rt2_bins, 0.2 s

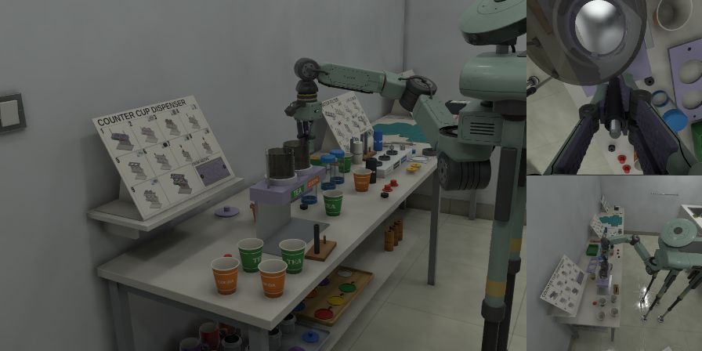R 717 -61 265, 0 1 -100, 94 -34 0, 13. Base. Camera -48 1406 682, 52 -80 -29, -85 -53 -4

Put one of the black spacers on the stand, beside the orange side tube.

0 128 128 119 128 128 128 254 128 128 128
